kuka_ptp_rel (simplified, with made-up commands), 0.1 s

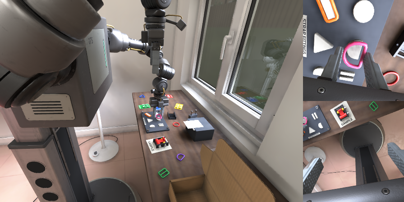R joints 132 -3 -87 117 -68 37 -142, 315 34 429, 0 0 -100, 0 -100 0, 110. L joints 78 46 -112 121 -67 -23 82, 374 298 50, 0 0 -100, 99 16 0, 36. Torso joints 722. Base. Camera 271 -495 555, 6 89 -45, 100 -6 2

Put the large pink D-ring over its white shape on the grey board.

L: PTP_REL {A1 -0.71, A2 -0.06, A3 -0.06, A4 -0.73, A5 0.58, A6 -0.42, A7 -0.77}
L: GRIP(0.5)
